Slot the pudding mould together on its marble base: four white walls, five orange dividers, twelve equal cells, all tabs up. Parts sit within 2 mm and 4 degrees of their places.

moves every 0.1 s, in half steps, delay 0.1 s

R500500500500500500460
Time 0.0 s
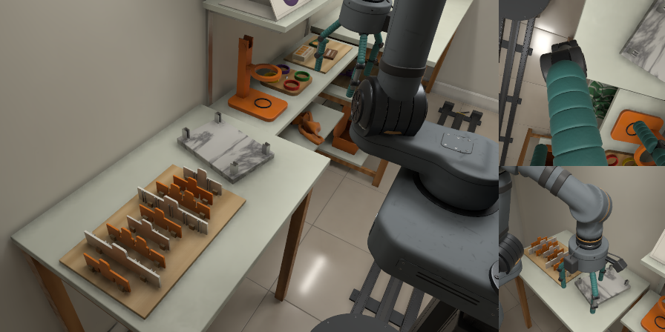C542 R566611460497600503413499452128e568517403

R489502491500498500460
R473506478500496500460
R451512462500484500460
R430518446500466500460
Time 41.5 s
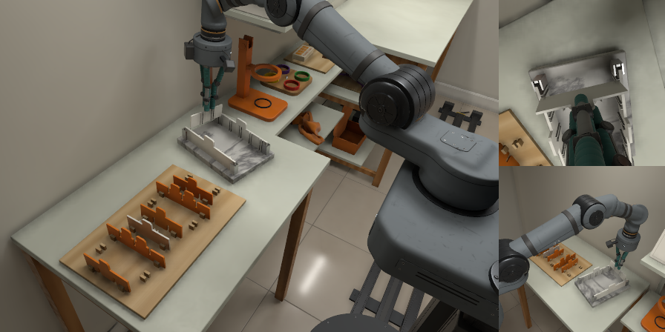C542 R481652487494600496524506597008e526564450

R496512495507500493500
R496516495508500491500
R495522497
R497526498
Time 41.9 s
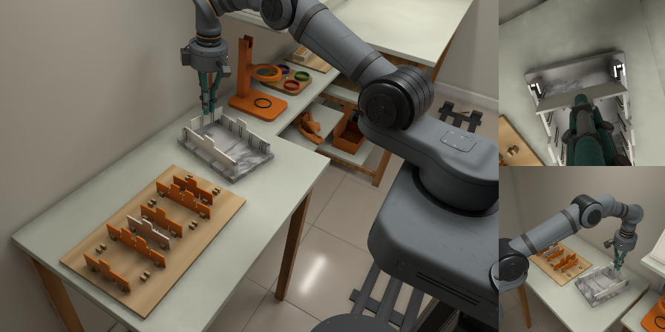C542 R481654486498600499524501597008e523565447

R500524500
R502522501
R500518500
R499512502
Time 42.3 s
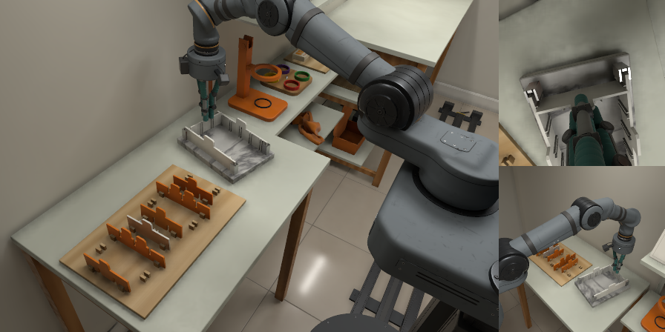C542 R481660486500600501524499597008e522568447

R500506500
hold
R500504500500500500500
hold
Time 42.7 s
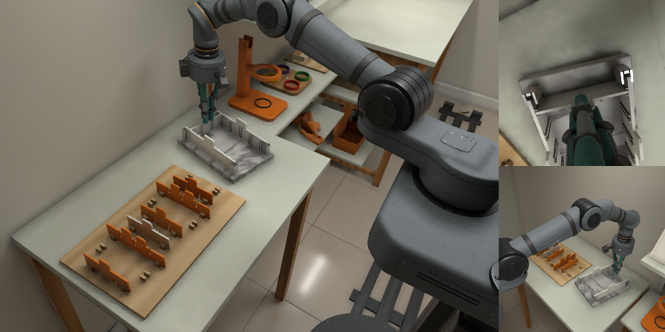C542 R480661486500600501524499597008e521568447

R500504500500500500511
hold
hold
hold
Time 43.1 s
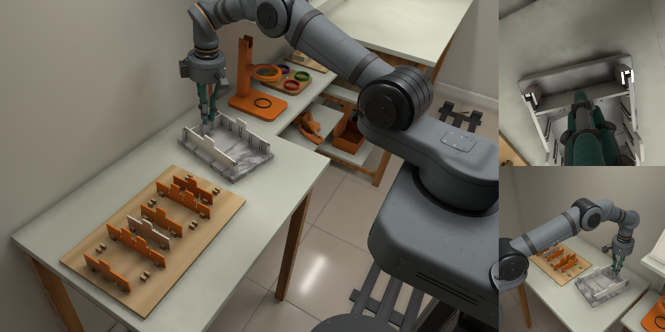C542 R481662486500600501524499597014e521569447

hold
hold
hold
R500478500
R499460494
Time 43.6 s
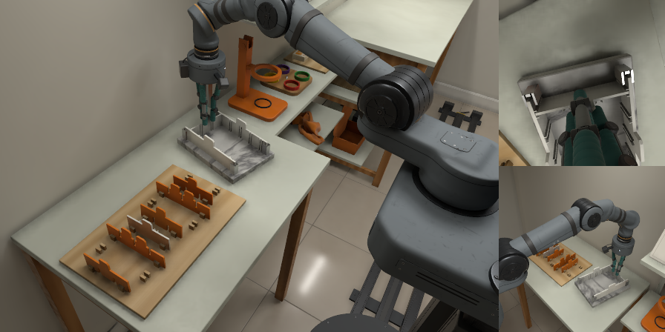C542 R480662486500600501524499597019e521569447

R494454472500504500500
R485462441498512499500
R476476414498526499500
R474492399498538499509
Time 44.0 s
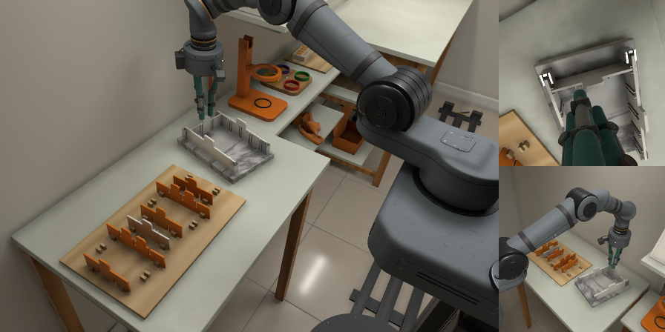C542 R478652478500600501531499595019e521560443

R475500394498544499500
R475500394499546497500
R473500393498546499500
R473500393500546500500
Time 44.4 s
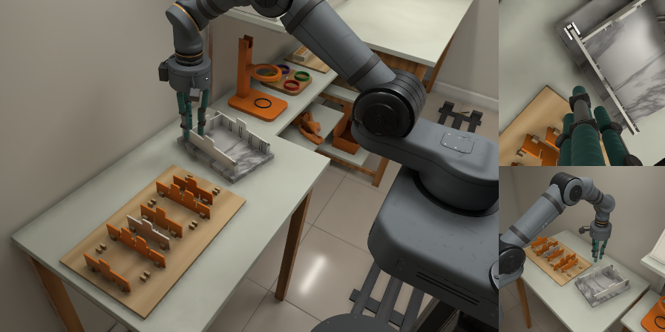C542 R472652455500600501560499580028e516551429

R475500394500546500500
R474498391498546499500
R473498393498546499500
R472500395500546500500
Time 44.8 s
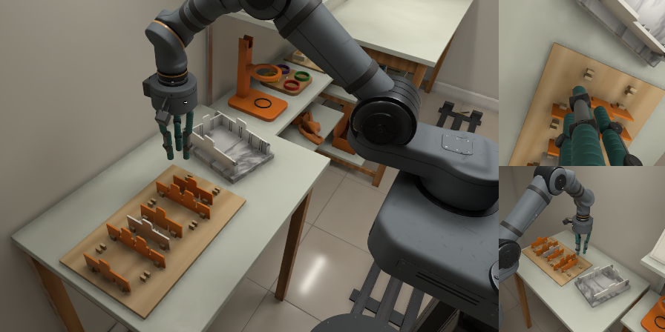C542 R466652431500600500584500555028e512547413

R475502394500546500500
R473500393497546501500
R473500393497546501500
R473500396500544500500
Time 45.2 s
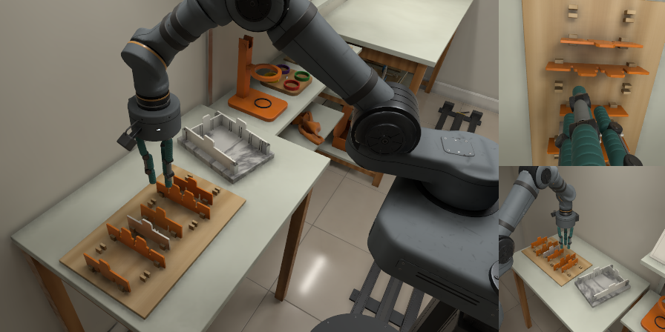C542 R460652408500600500597500523028e508545398

R475504404500536500500
R478510418500526500500
R487520449499514502500
R495526478
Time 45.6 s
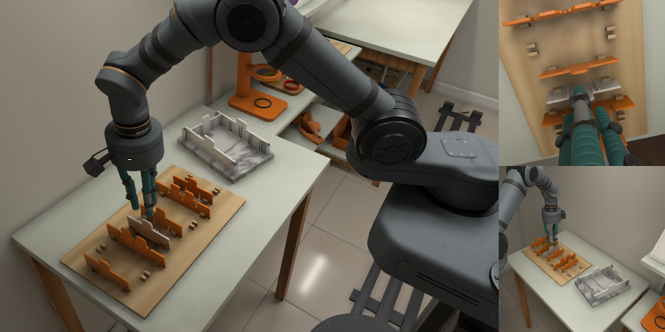C542 R455654388500600500600500499028e504547384

R499518494
hold
hold
hold
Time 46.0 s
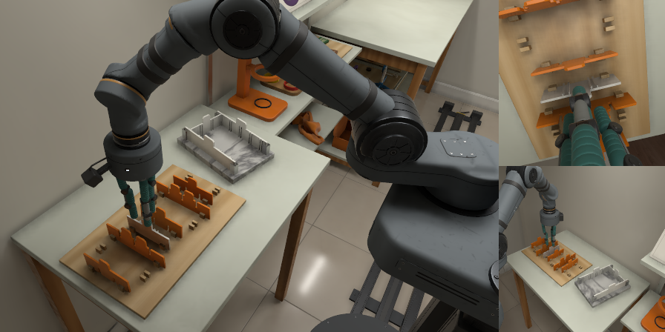C542 R455657387499600499600501498028e503549382

hold
R499512502501500498500
R500522500501498498500
R501526498
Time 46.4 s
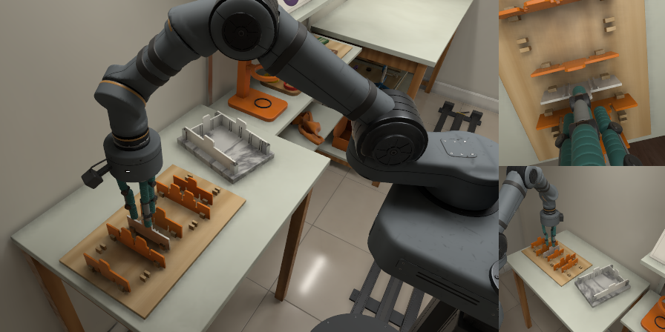C542 R455659387500600500600500498028e502549382

R500526500
R500522500
R500518500
R500510500
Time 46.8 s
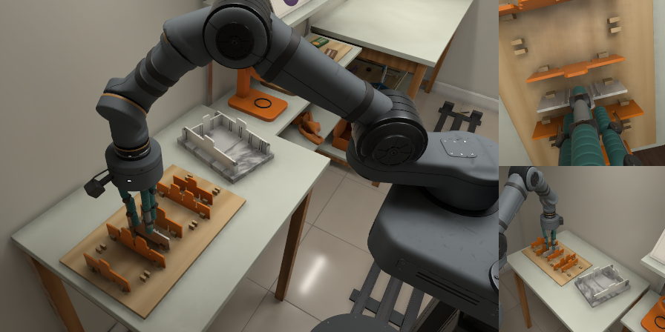C542 R455664387500600500600500499028e500553382

hold
hold
R500500500500500500472
hold
hold
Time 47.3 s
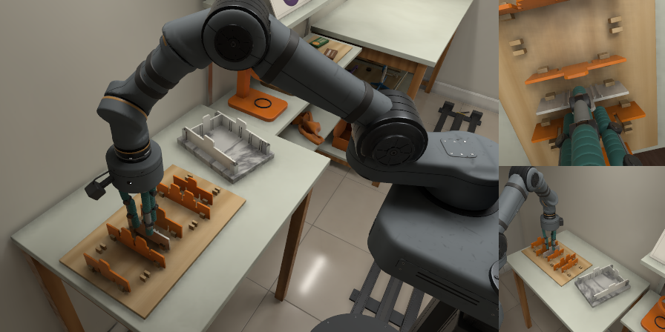C542 R455665387500600500600500499026e500553382

hold
hold
hold
hold
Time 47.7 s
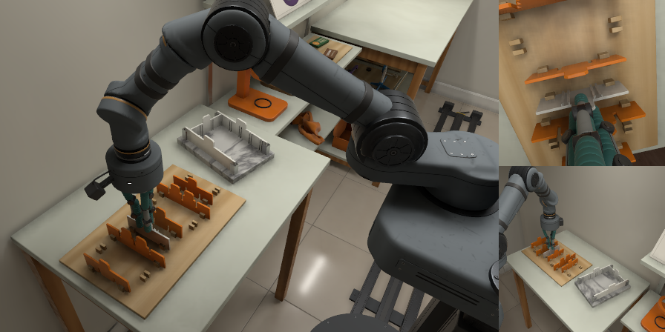C542 R455665387500600500600500499009e500553382

hold
hold
hold
R500478500
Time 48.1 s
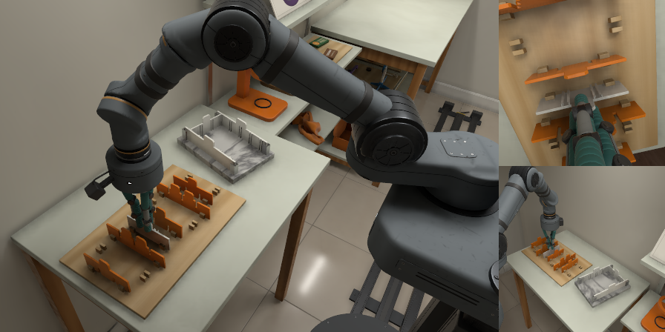C542 R455665387500600500600500499008e500553382

R500452500
R500432500
R503424502
R514426516501498498500
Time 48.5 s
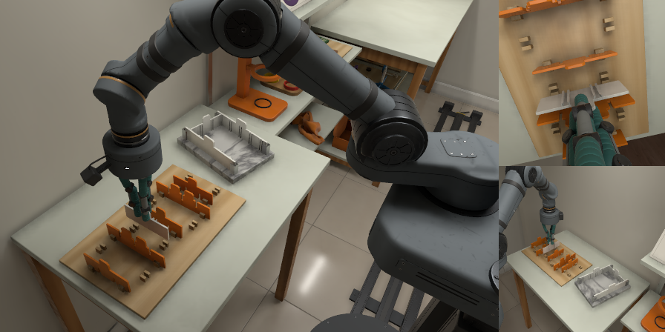C542 R455653387499600500600501499008e503548382

R530434535501494498500
R549460561500476500500
R561484579502460501500
R568498588502452501500
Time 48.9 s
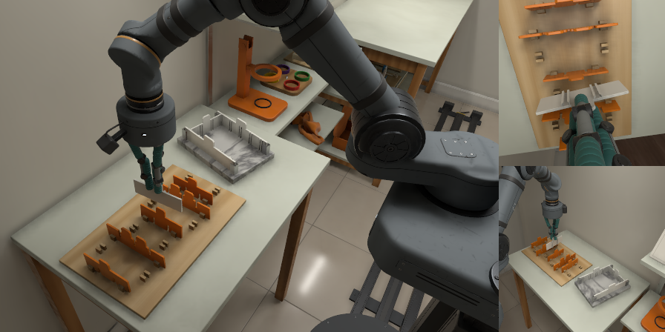C542 R463642397499600501599501512008e512538386

R568498588502448501500e543472551
R569498586500448500500e543476551
R569500586500448500500
R570500587501448503500
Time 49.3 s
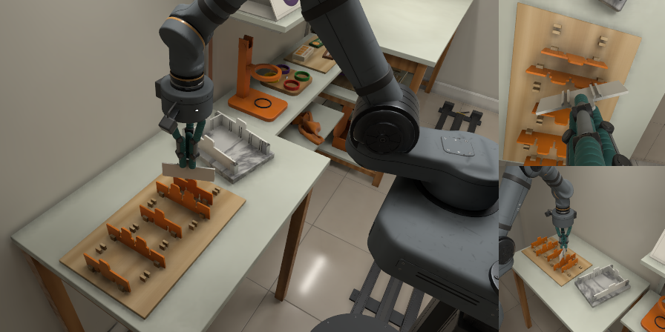C542 R478642415497600501587503548008e522531398

R570500587501446503500
R569498586499446502500
R567498585499448502500
R567500585499448502500
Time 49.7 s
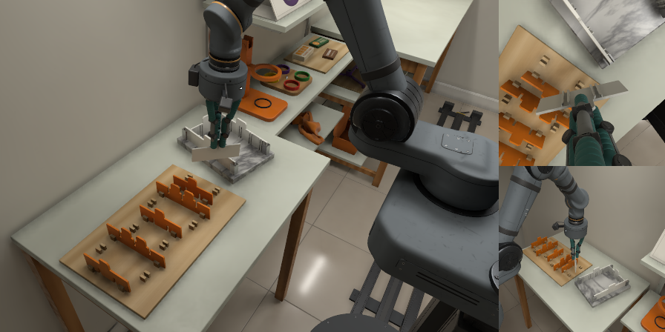C542 R493641434494600499561504579008e532528411

R569500586499448502500
R564500578497456501500
R556500568497466501500
R537510547500480500500
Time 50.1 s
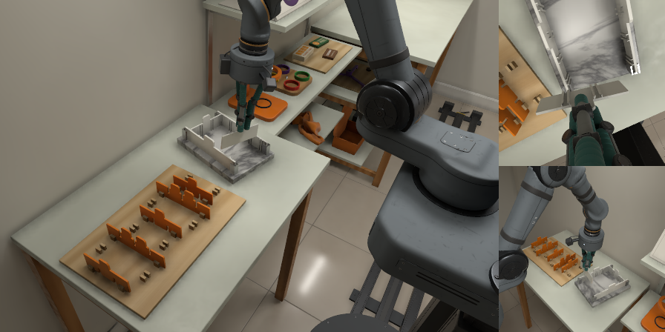C542 R507642452494600495531506595008e542528425

R518518523
R505514508
hold
R500500500500498500500
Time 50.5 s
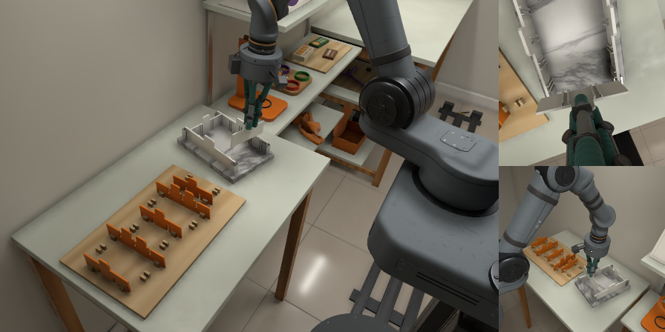C542 R511644457494600495525506597008e545529431

hold
hold
hold
R500514500499500502500
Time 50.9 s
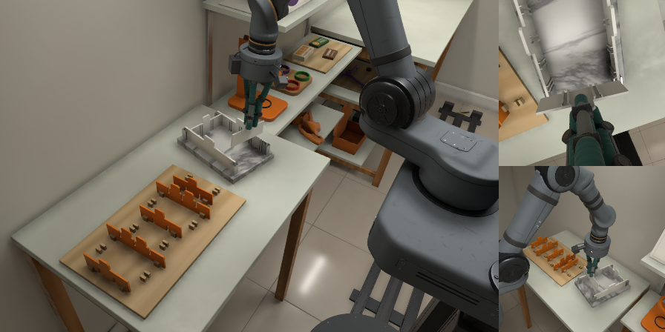C542 R511644457494600495524506597008e545529431

R500526500
R499528502
R499522502
R500518500
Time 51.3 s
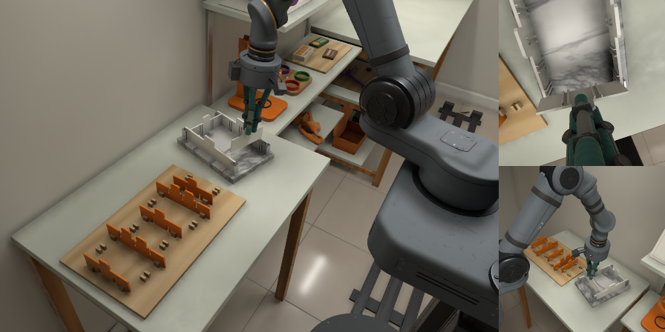C542 R511649457494600494524507597008e543531433

R502514501
R503512502
R503510502501500498500
R502510501505500496500
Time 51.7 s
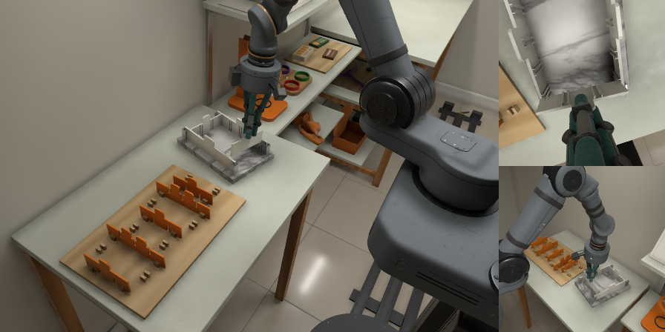C542 R511652457494600495524507597008e542533435

R498510499506500494500
R496512495507500493500
R494516494508500491500
R495520497
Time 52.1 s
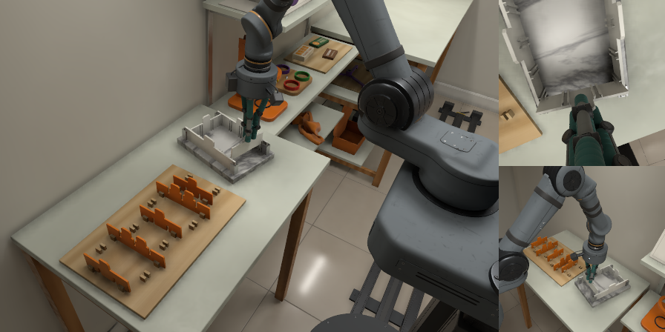C542 R511655457498600499524502597008e539534434

R498524499
R500524500
R502522501
R500518500
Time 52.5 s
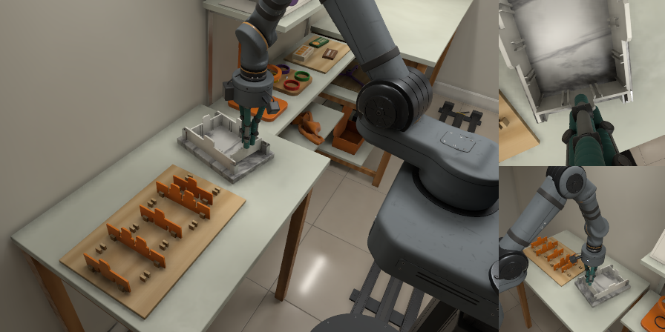C542 R510660457500600500524500597008e535537434

R500514500
hold
R500504500
hold
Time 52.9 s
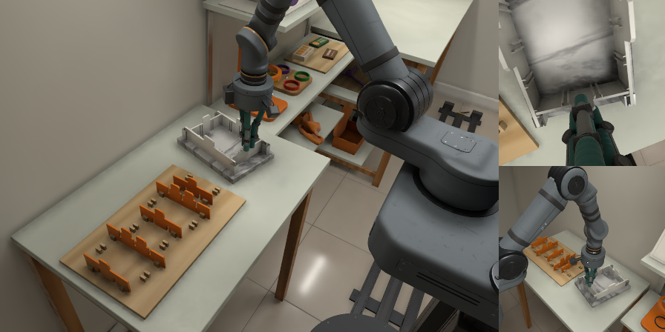C542 R510662457500600501524499597008e533538435

hold
R500504500500500500511
hold
hold
hold
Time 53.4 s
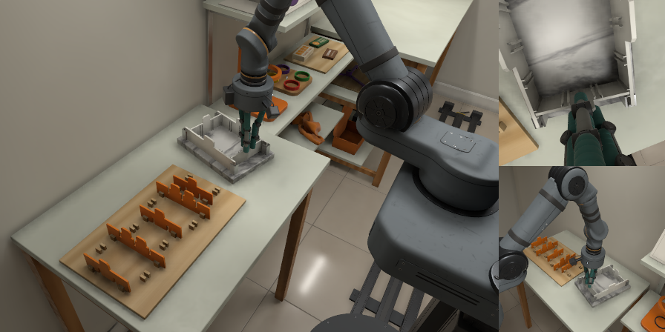C542 R510662457500600501524499597017e533539435

hold
hold
hold
hold
R500482500
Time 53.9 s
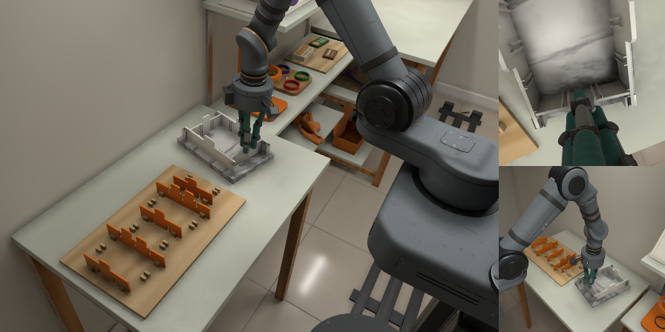C542 R510662457500600501524499597019e533539435

R498464496
R489454484500506500500
R474456467500516500500
R457474445500538500500
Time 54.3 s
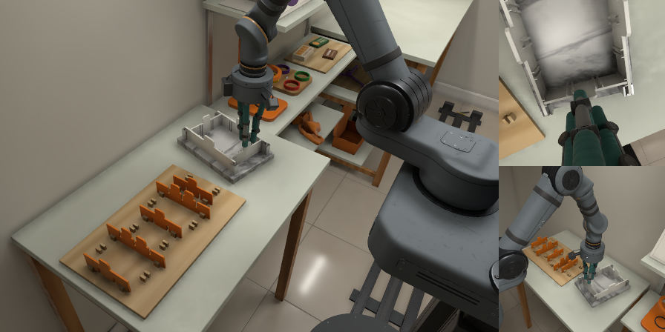C542 R509655454499600501528499596019e536535431

R444492427498562499509
R440500419498574499500
R437502420500576500500
R440502419500576500500
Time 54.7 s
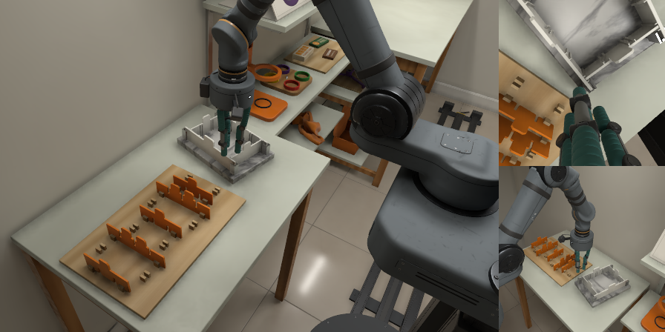C542 R497652439500600500568500574029e529533420

R441500420500576500500
R439500421500574500500
R440502422499572502500
R445506430499560502500
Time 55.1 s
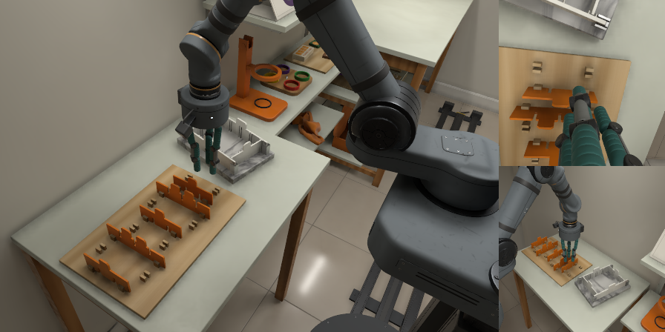C542 R485652423500600500595500532028e520535406

R456512442500544500500
R473520464502524501500
R488524485
R497516498499500502500
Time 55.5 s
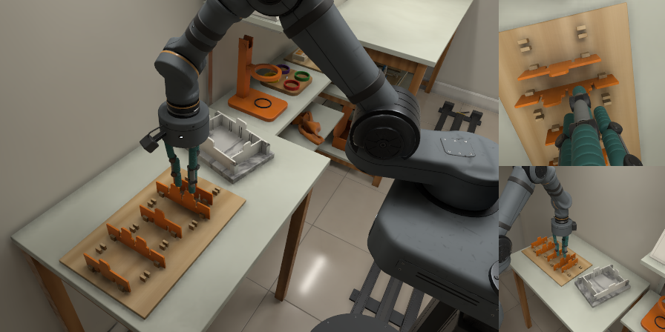C542 R475656411500600501600500498028e513539397

hold
hold
hold
R501510498
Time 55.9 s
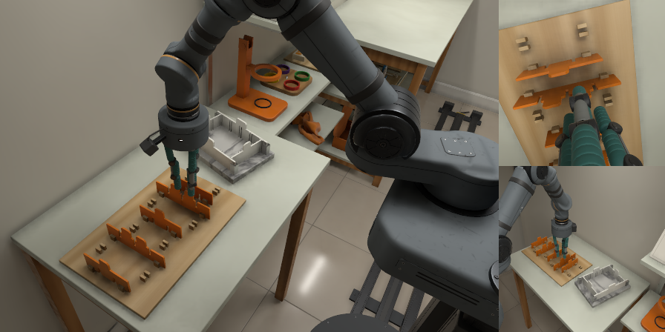C542 R475657410500600500600500498028e512540397

R503522499
R502526501
R500524500
R500520500
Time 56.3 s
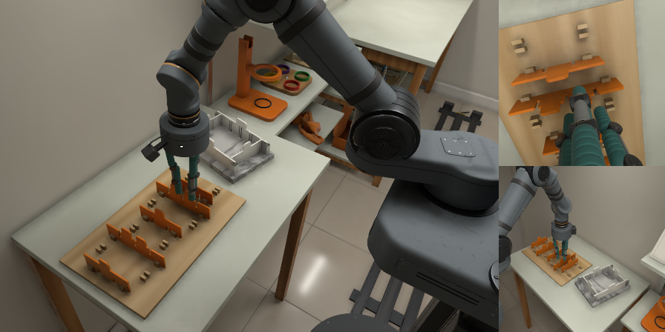C542 R475661410500600500600500499028e511542398

R500518500
hold
R500502500
hold
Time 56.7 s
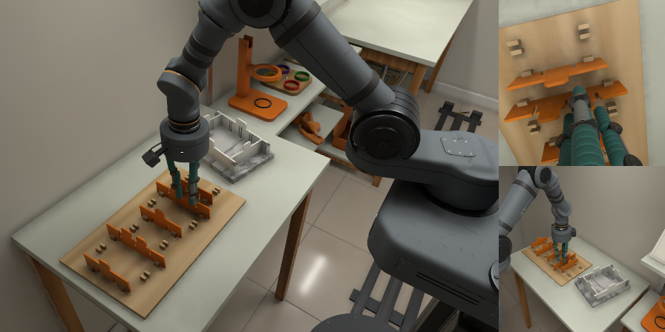C542 R475665410500600500600500499028e509544399

R500500500499500502472
hold
R500500500500500500500
hold
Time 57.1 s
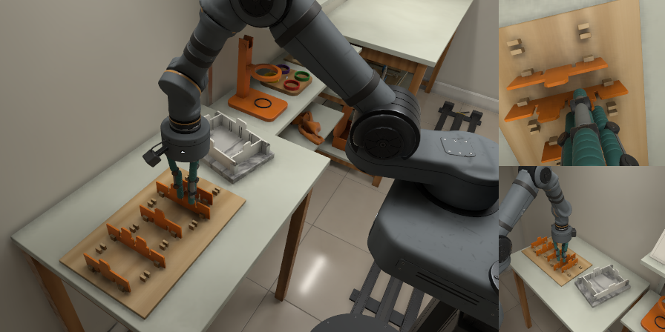C542 R475665410499600500600501499018e509544399

hold
hold
hold
hold
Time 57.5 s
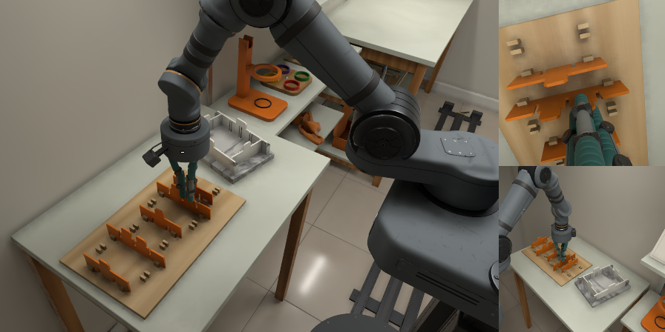C542 R475665410499600500600501499009e509544399

hold
hold
R500478500
R500452500
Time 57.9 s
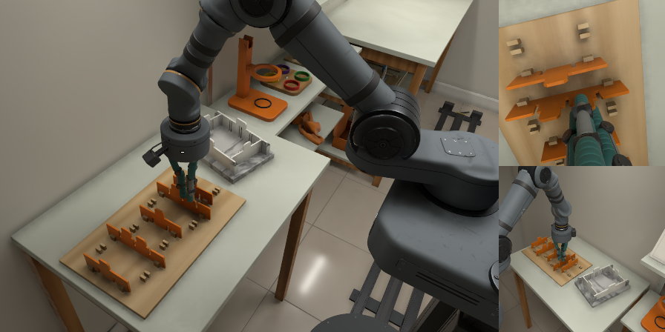C542 R475665410499600500600501499008e509544399

R502432501
R502424504
R509426520
R518434542
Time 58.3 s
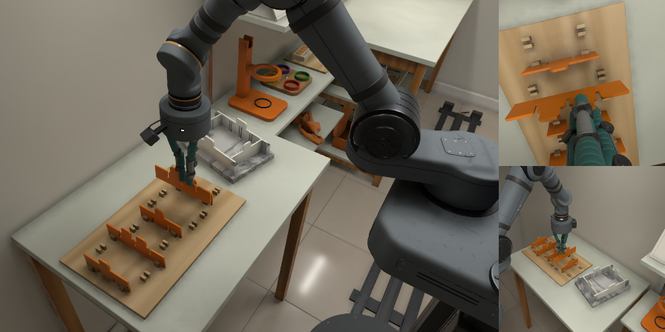C542 R475651411498600500600502499008e516536397

R531460571500506500500
R540486594502512501500
R543498605502512501500
R543500605503512502500
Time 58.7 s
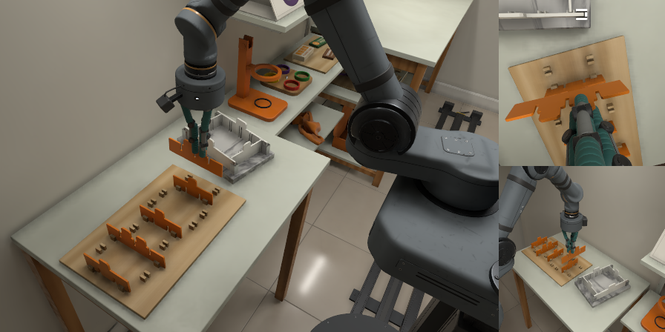C542 R483642427498600501600502493008e524531404

R542500602503514502500
R543500600503514502500
R544500603503512502500
R542500602505512503500
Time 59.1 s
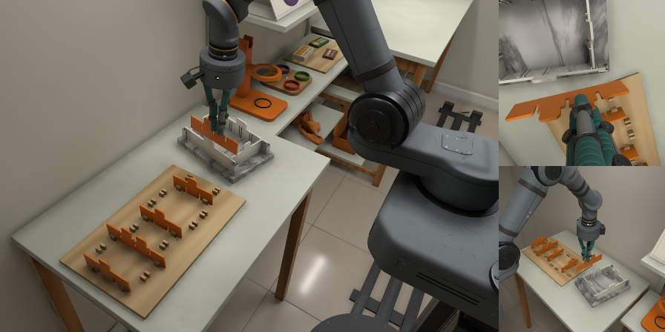C542 R491642447497600502599504485008e530532417

R539500596505512503500
R535502583503510502500
R524512555
R512520529
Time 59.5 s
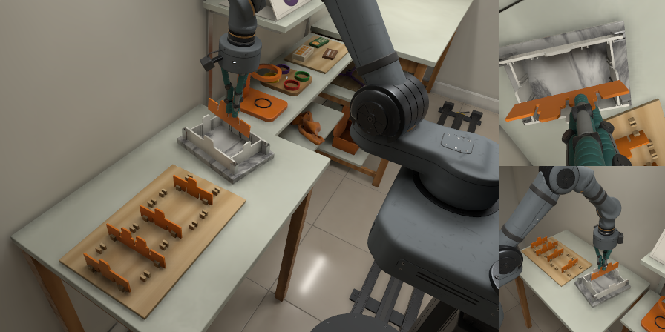C542 R501642469495600505597506476008e535534429

R504514509
hold
hold
hold
